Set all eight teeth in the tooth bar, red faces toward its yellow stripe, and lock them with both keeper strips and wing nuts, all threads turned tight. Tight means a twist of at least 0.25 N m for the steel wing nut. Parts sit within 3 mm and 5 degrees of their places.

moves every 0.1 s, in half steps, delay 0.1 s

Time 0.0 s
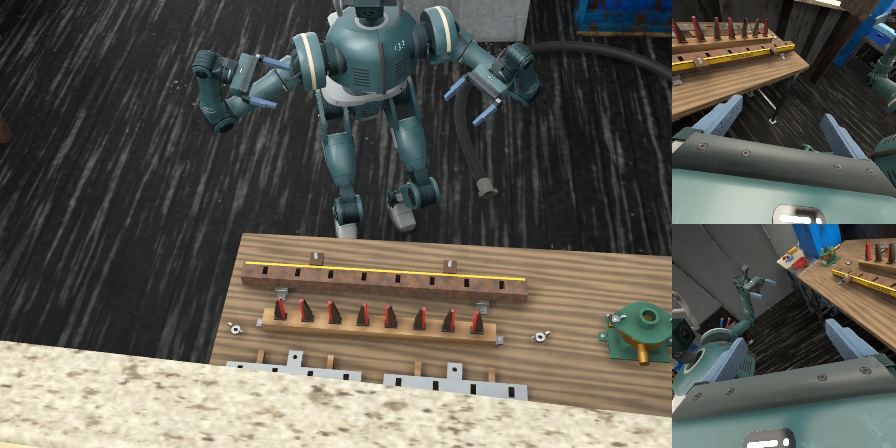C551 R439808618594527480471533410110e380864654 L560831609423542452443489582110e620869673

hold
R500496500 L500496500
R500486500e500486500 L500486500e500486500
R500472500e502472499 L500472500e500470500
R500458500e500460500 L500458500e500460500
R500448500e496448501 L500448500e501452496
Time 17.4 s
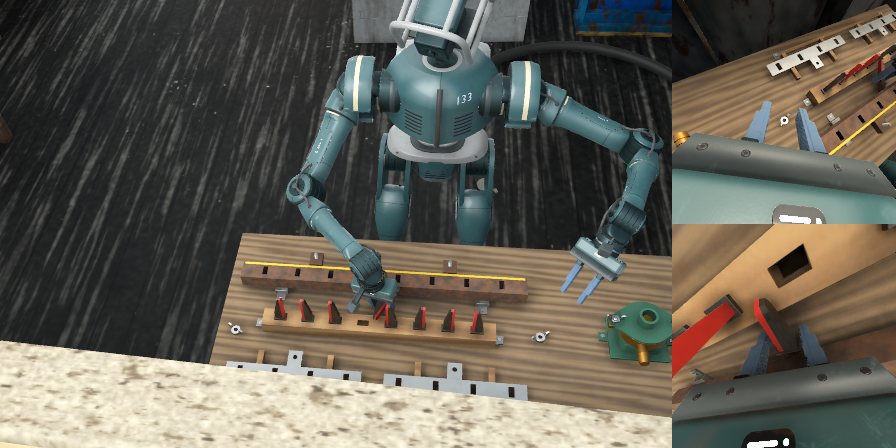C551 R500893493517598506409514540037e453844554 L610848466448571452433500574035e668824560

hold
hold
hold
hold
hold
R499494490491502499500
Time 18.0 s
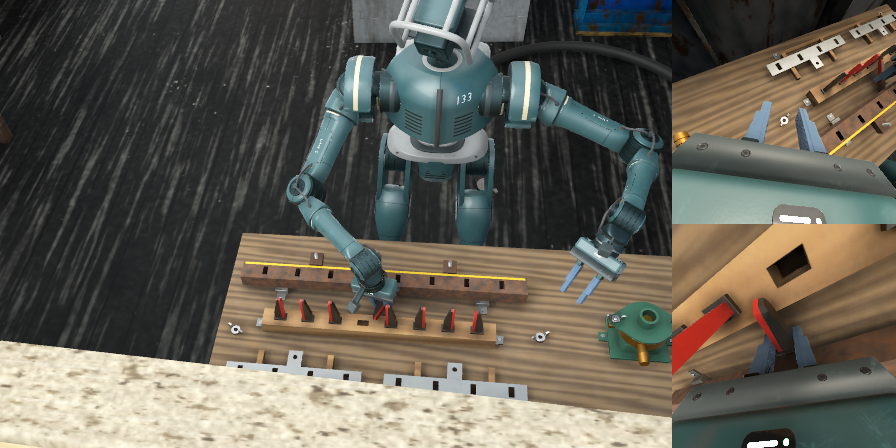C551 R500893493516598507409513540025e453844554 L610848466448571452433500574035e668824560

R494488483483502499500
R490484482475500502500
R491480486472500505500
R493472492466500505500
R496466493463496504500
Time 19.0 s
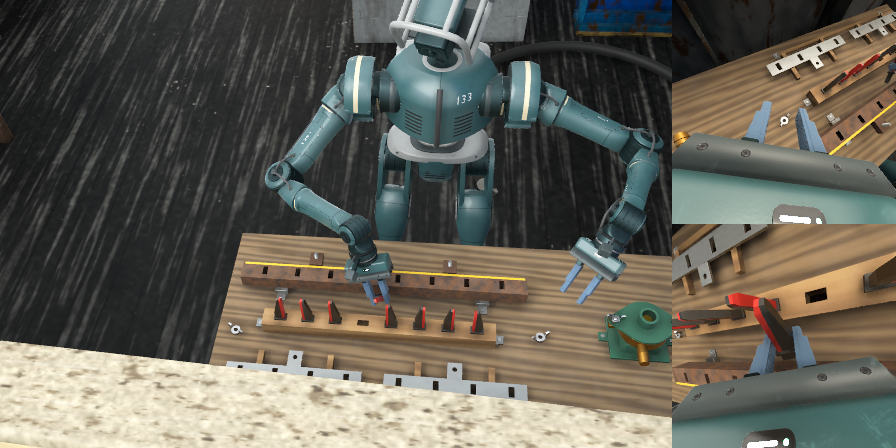C551 R499878488528587459405531501025e438844566 L610848466447571452433500574035e668824560

R515456508468442492500
R518462517467444490500
R522464522465444490500
R524470528465444490500
R525472530468444492500
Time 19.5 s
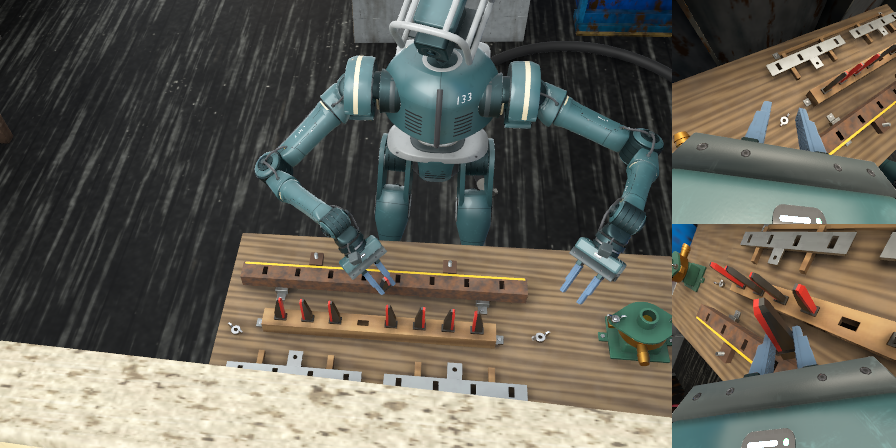C551 R504868491558570458423529443025e430843574 L610848466447571452433500574035e668824560

R524480534468444492500
R523486539465442490500
R525496542465442490500
R524502547468444492500
R519504538475456494500
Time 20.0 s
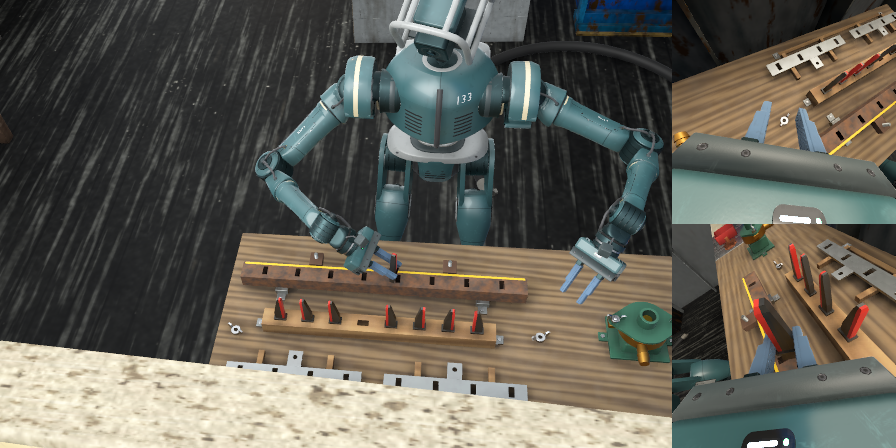C551 R511864502582553477467511406025e430846579 L610848466447571452433500574035e668824560

R514504529479468494500
R508502516489482497500
hold
hold
hold
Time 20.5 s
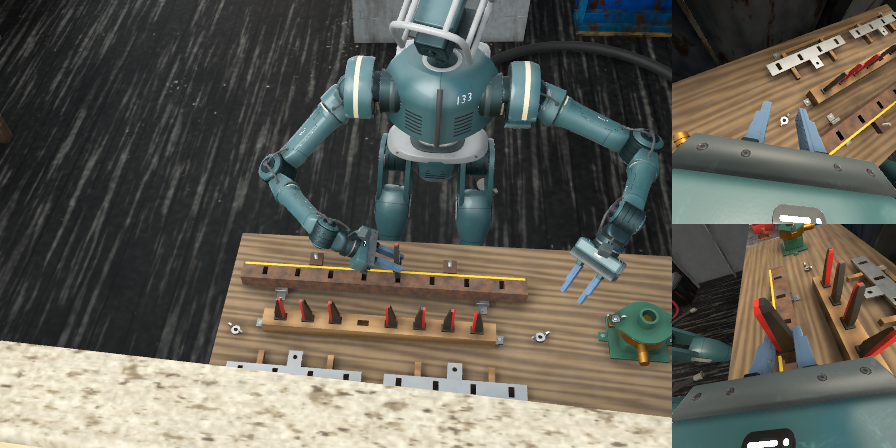C551 R513865507587548488486500401025e432850579 L610848466448571452433500574035e668824560

R500510500501498502500
R503518501
R503522501501498502500
R501524502
R500528500
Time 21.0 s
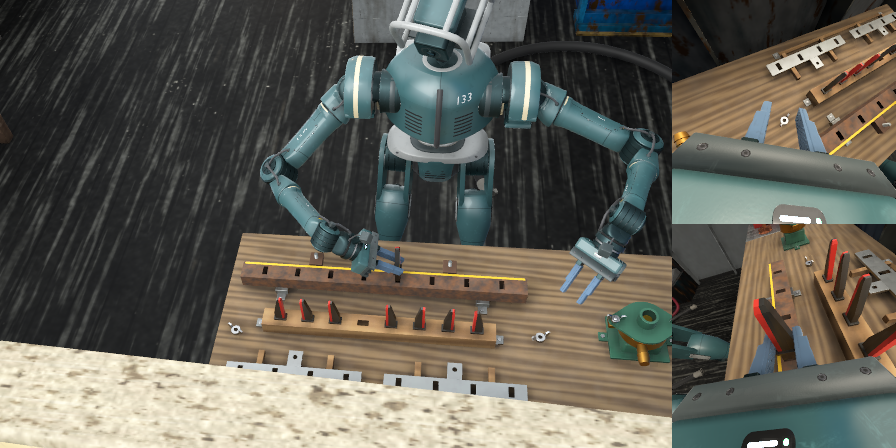C551 R514868507586550489488500401025e432850579 L610848466448571452433500574035e668824560

R499532498
R499534498
R500534500
R500520500
hold
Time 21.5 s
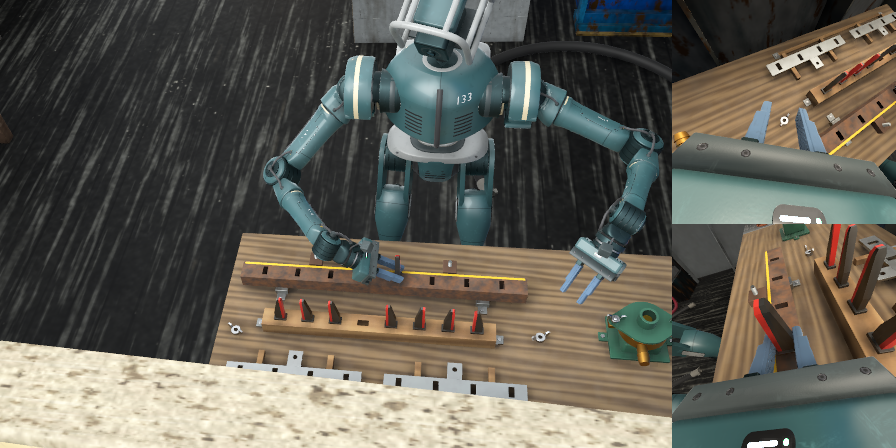C551 R514878507586550490488500401025e434853580 L610848466448571452433500574035e668824560

hold
R500500500500500500515
hold
hold
hold
hold
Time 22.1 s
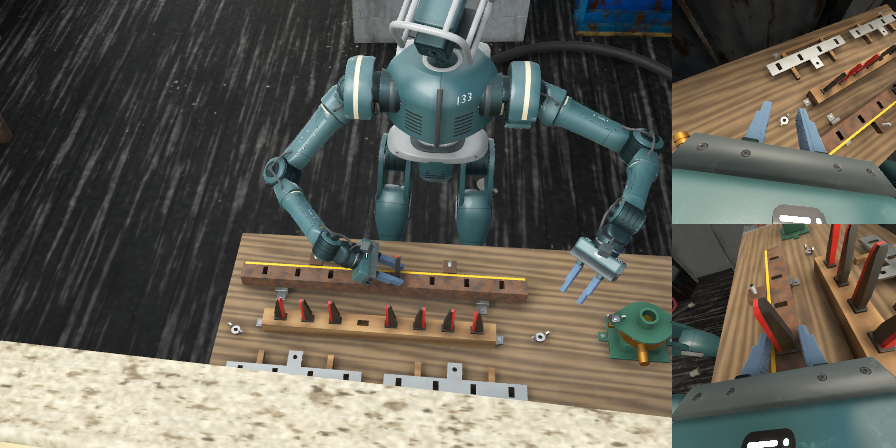C551 R514878507586550490488500401039e434854580 L610848466448571452433500574035e668824560

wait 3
R482484502
R466466505
R453452505
R451446499499500503497
R462444468501500510500
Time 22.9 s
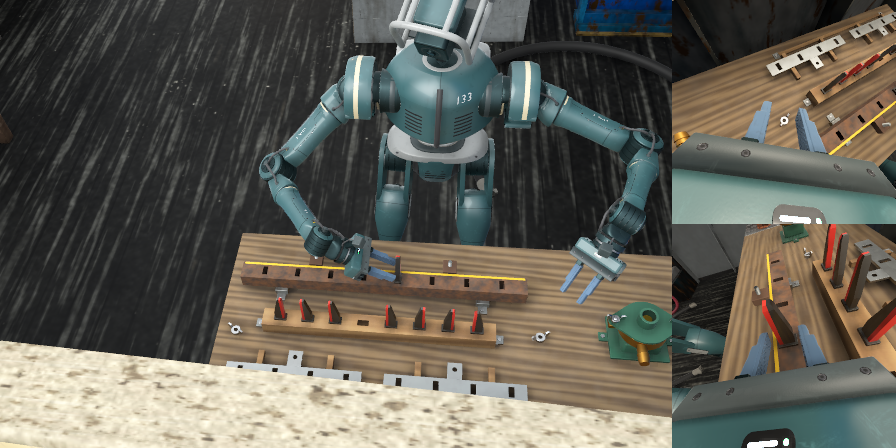C551 R508872508586550490488500401040e431850582 L610848466447571452433500574035e668824560

R479452435502500518500
R494462413503500520500
R505474408503502520500
R514486409501502516500
R518494414502502512500
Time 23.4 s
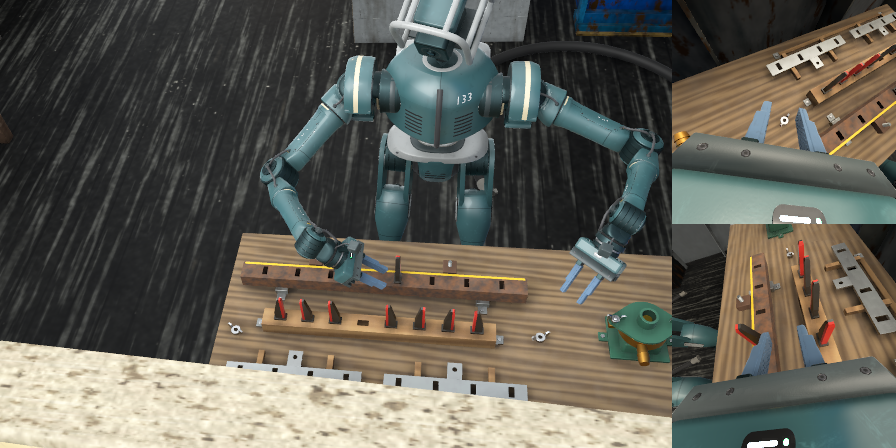C551 R502861493579560490487500401037e436841566 L610848466448571452433500574035e668824560

R518500433501502510500
R512502454501502508500
R505502477
R502500493498500501500
hold
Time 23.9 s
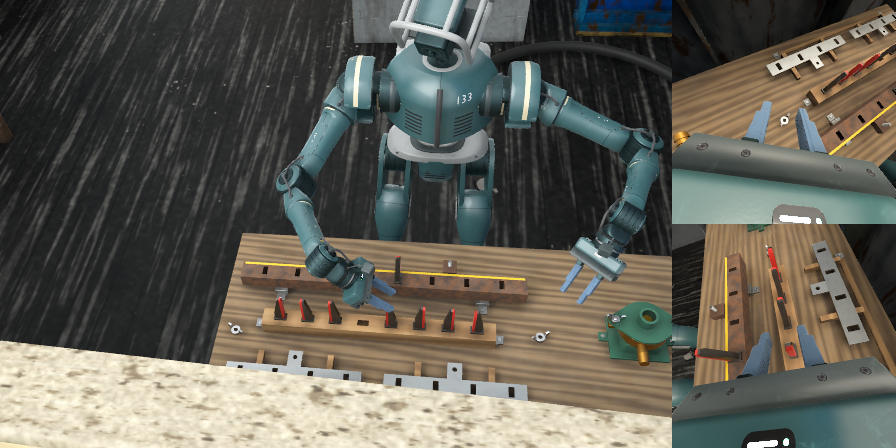C551 R506860475572568490486501401037e447834552 L610848466448571452433500574035e668824560

R500500500
R500504500
R502526499501500502500
R502546499501498502500
R502556499
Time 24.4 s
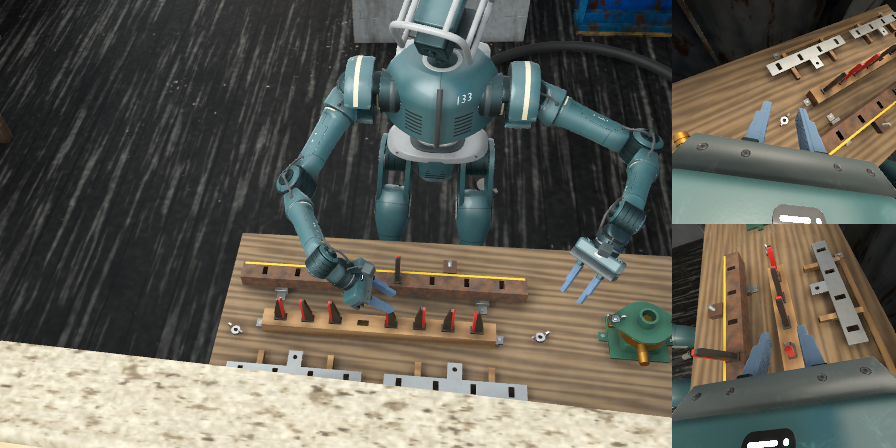C551 R506862475572569490486500401037e448835553 L610848466448571452433500574035e668824560

R502550499501498502500
R500530500
R499510498500500500500
hold
R500498500500500500463
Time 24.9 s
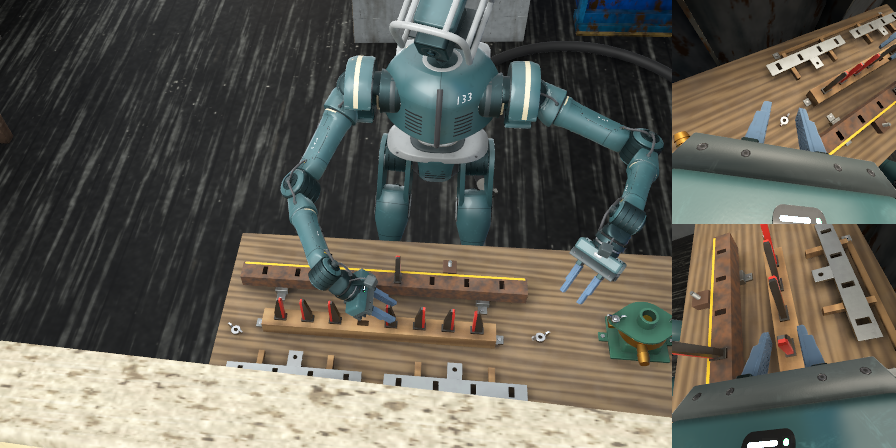C551 R506872475572569491488500401037e450839553 L610848466448571452433500574035e668824560

hold
hold
hold
hold
hold
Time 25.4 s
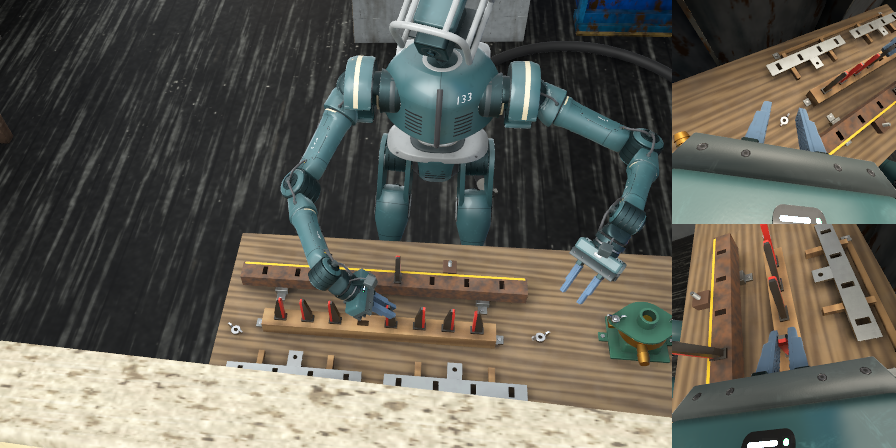C551 R506872475572569492488500401012e450839553 L610848466448571452433500574035e668824560

hold
hold
R500474500
R500446500
R500428500
R499426504500502500500
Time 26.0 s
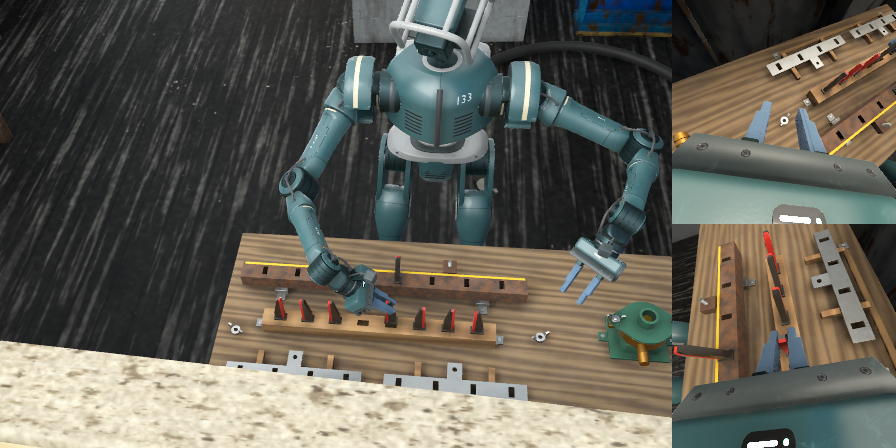C551 R506865475571569491488500401012e449836552 L610848466448571452433500574035e668824560

R500438519500516500500
R500454538499532498500
R494476551499548498500
R486490553501562497500
R480498547501568497500
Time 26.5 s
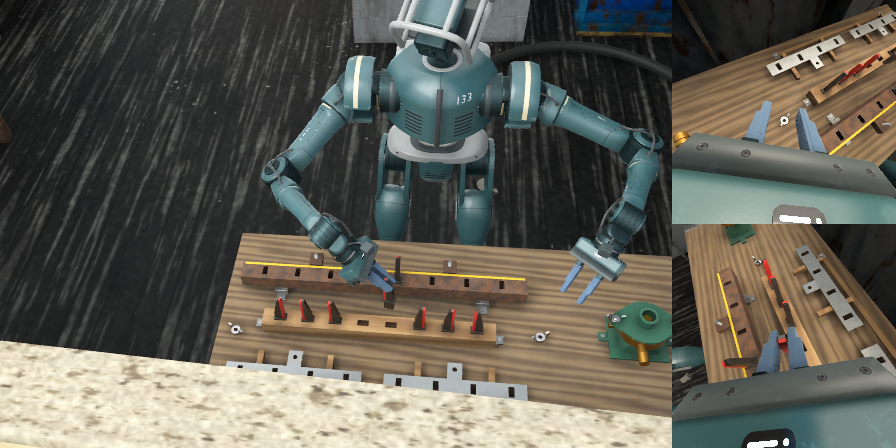C551 R505853482567570475466499406012e437835561 L610848466447571452433500574035e668824560

R476500535501566497500e456502559
R471500527501566497500e472504543
R466500524502568499500
R463502527502568499500
R462502532501570497500
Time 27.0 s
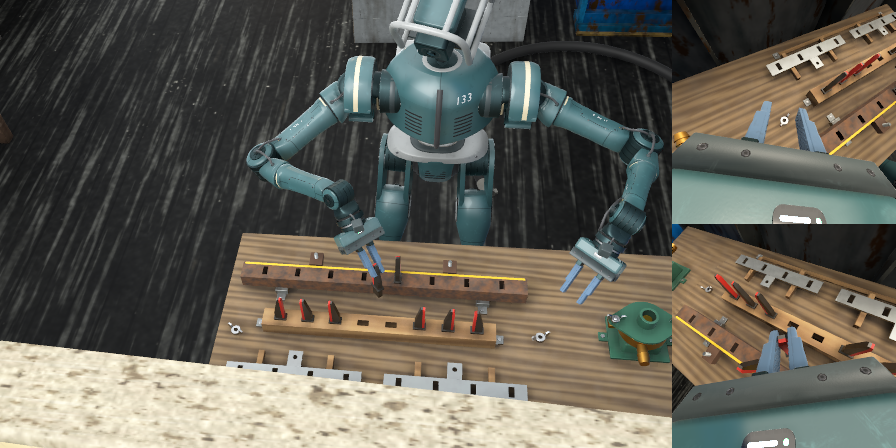C551 R498853491539569439416499445012e426835576 L610848466447571453433500574035e668824560

R466506545499570498500
R470506556499568498500
R479508564499558498500
R487508561500544500500
R494506538500524500500
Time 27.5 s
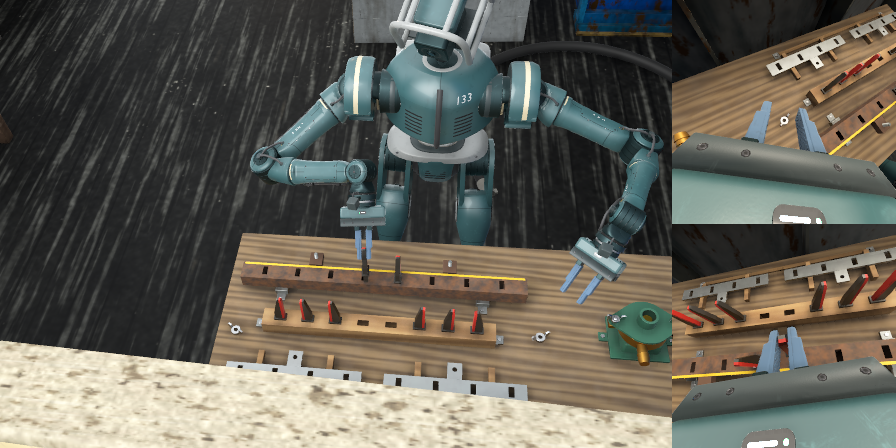C551 R489854506495568427400500507012e427840577 L610848466447571452433500574035e668824560

hold
R501500502
hold
R502500499
R501506496501500502500
R498514494503498501500
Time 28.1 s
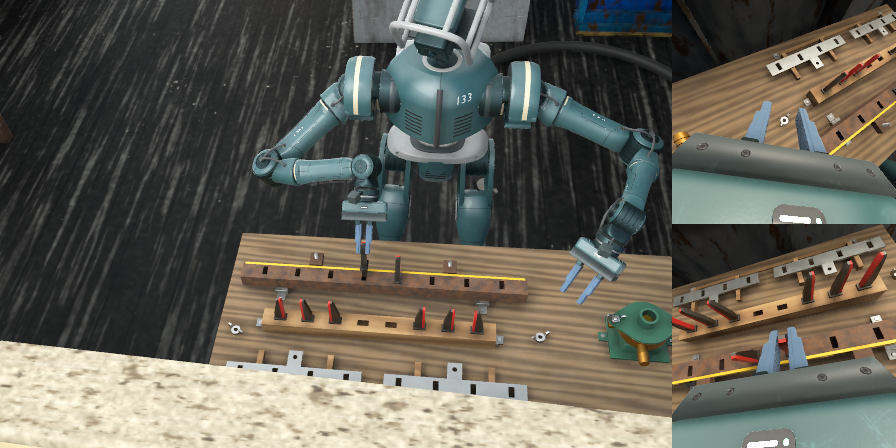C551 R489855509490568427401500513012e429842576 L610848466447571452433500574035e668824560

R499520496503498501500
R500522500
R501526502
R500532500
R500534500
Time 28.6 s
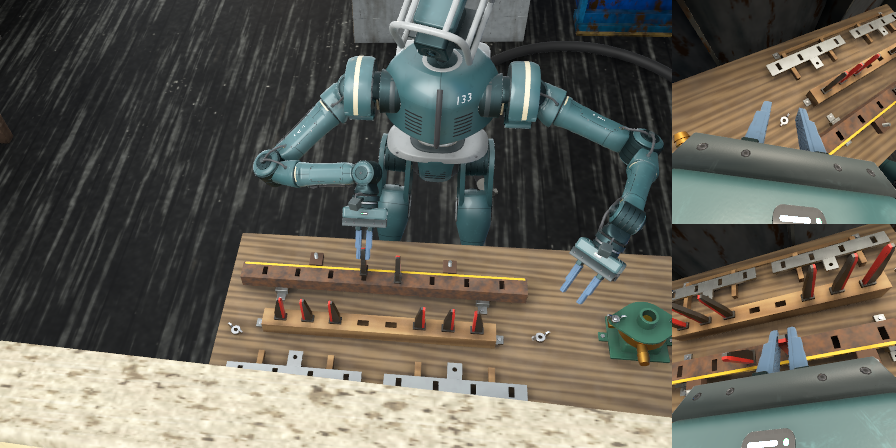C551 R489860508490569428401499513012e429844578 L610848466448571452433500574035e668824560

R500526500
R501516502
hold
hold
hold
